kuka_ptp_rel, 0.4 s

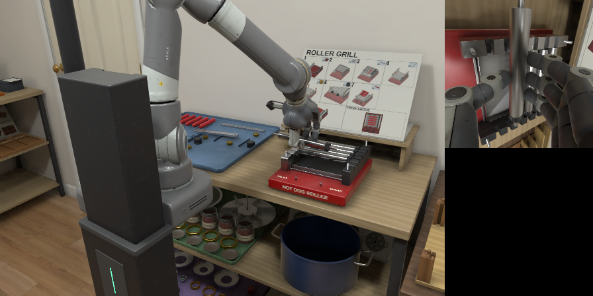R joints -36 8 -77 131 42 46 -95, 491 -200 144, 51 10 -86, 86 3 51, 18, tips 0 -23 175, 30 18 178, 0 18 177, -30 19 178. Torso joints 697. Base. Camera -592 -725 620, 72 58 -39, 61 -79 -5

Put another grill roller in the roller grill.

PTP_REL {A1 16.89, A2 11.62, A3 6.54, A4 -3.98, A5 10.79, A6 13.52, A7 -19.98}
GRIP(3.7)
SET_index({index_x 0.0, index_y -1.2, index_z -0.9})
SET_ring({ring_x 0.0, ring_y -2.1, ring_z -1.0})
